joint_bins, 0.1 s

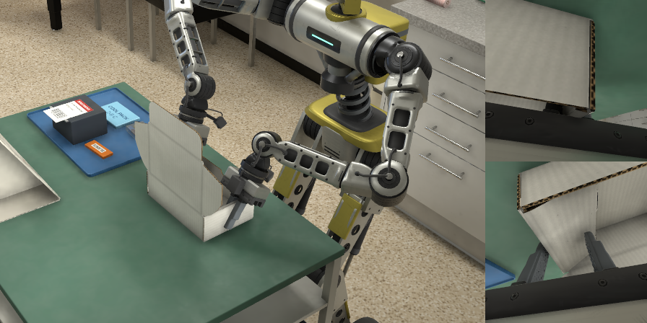R joints 108 26 -132 108 63 -42 98, 489 -92 68, 44 15 -89, -1 99 16, 53. L joints 46 32 -67 107 24 -83 66, 491 113 24, 55 1 -84, -1 100 1, 9. Torso joints 399. Base. Camera 1344 1138 1093, -55 -63 -56, -77 63 4

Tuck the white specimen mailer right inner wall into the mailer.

123 127 130 129 116 118 134 107 128 128 128 128 128 128 128 14 127 128 128 128
